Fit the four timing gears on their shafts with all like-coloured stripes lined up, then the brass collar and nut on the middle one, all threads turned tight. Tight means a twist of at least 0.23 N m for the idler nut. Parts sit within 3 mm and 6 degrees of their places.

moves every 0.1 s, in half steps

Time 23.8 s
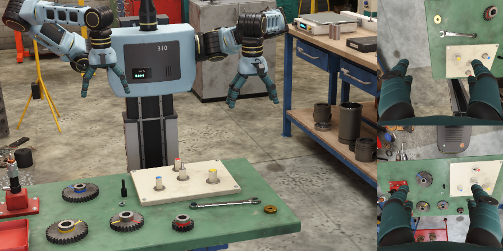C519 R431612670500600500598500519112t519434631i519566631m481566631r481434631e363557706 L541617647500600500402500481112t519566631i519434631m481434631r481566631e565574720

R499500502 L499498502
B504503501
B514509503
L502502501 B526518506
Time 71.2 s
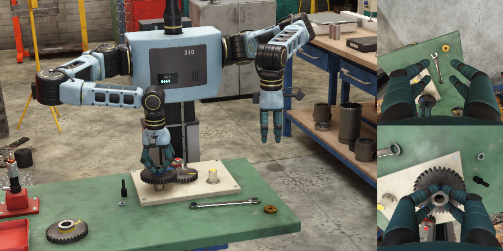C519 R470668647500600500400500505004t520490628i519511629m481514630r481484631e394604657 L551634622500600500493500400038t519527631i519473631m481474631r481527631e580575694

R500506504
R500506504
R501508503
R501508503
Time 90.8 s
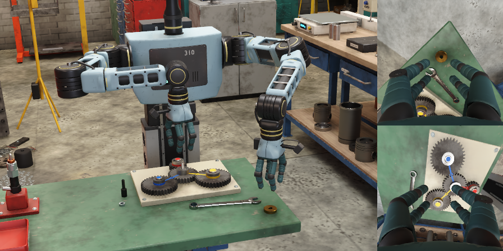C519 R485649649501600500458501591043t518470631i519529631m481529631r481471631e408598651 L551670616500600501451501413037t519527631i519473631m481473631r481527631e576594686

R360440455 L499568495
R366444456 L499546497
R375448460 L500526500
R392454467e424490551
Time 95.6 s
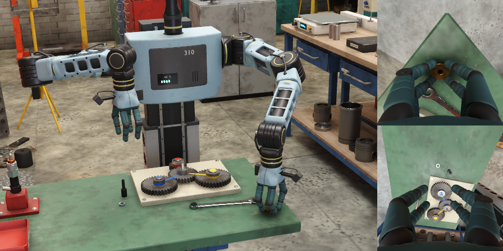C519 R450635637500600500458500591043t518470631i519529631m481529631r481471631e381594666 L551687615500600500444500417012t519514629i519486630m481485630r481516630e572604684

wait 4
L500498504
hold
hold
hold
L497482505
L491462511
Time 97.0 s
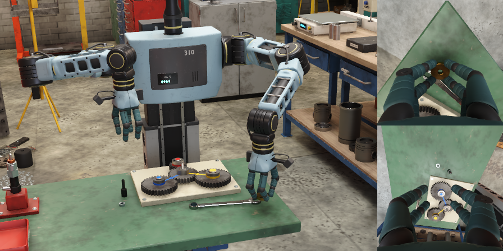C519 R450635637500600500458500591043t518470631i519529631m481529631r481471631e381594666 L544677621500600500444500417012t519514629i519486630m481485630r481516630e576596686

L393452588
L385462593
L382468595
L382472595e473466491
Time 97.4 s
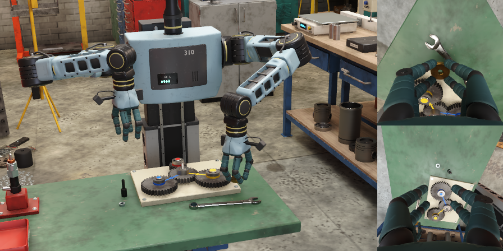C519 R450635637500600500458500591043t518470631i519529631m481529631r481471631e381594666 L529671633501600499444500417012t519514629i519486630m481485630r481516630e577589687

L382474595
L383476596t499492497i501516493m501517492r501482492
L383476596
L384480595
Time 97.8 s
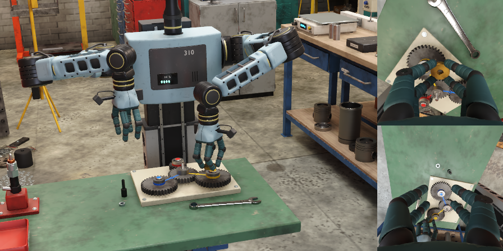C519 R450635637500600500458500591043t518470631i519529631m481529631r481471631e381594666 L507666650501600499444500417013t519515629i519486630m481485630r481515630e570584684

L396486587
L410496575
L433506556
L454516538
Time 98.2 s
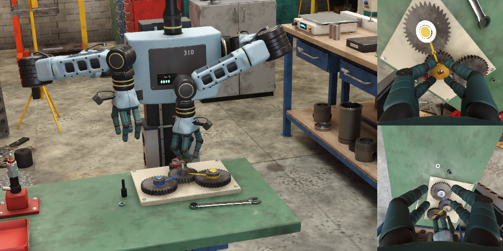C519 R450635637500600500458500591043t518470631i519529631m481529631r481471631e381594666 L492665662501600500444500417013t519515629i519486630m481485630r481515630e560583681

L477514524
L490508513
hold
hold
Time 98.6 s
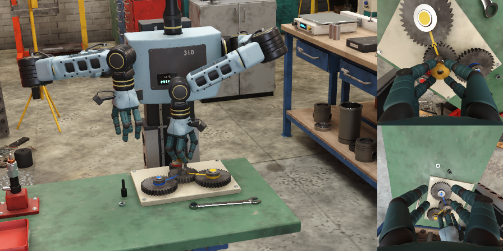C519 R450635637500600500458500591043t518470631i519529631m481529631r481471631e381594666 L488667665500600500444500417013t519515629i519486630m481485630r481515630e557583680

hold
Lt500490497
L502500501
L502504501
L502506501
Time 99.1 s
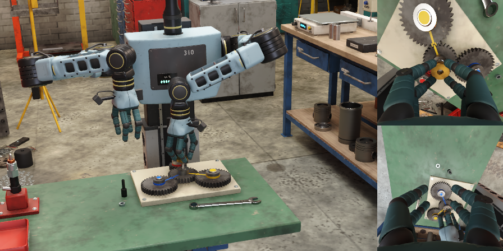C519 R450635637500600500458500591043t518470631i519529631m481529631r481471631e381594666 L488667665500600500444500417012t519514630i519486630m481485630r481516630e557584680

L501510503
L501510503
L502512504
L502512504
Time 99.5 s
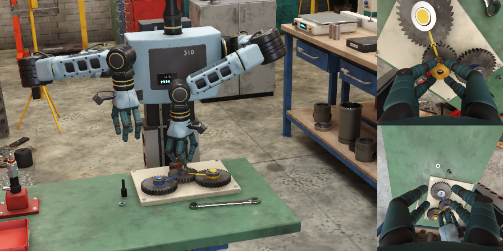C519 R450635637500600500458500591043t518470631i519529631m481529631r481471631e381594666 L488669665500600500444500417012t520514630i519486630m481485630r481516630e557585680

L502512504
L501512503
L501512503
L501512503
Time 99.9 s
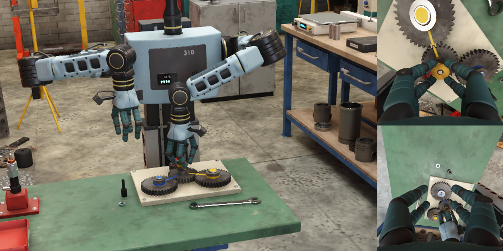C519 R450635637500600500458500591043t518470631i519529631m481529631r481471631e381594666 L488671665500600500444501417012t520514630i519486630m481485630r481515630e556586679

L502512501
L502512501
L502512501
hold
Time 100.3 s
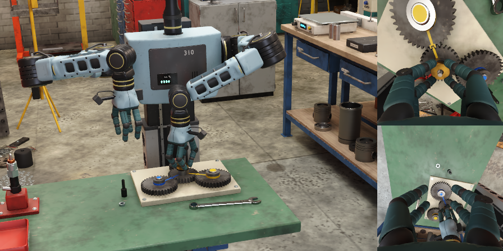C519 R450635637500600500458500591043t518470631i519529631m481529631r481471631e381594666 L488674665500600500444500417012t520514630i519486630m481485630r481515630e556587679

hold
hold
hold
Lt499495498i500508497m500509497r500491497
Lt499500500i500499500m500499500r500499500
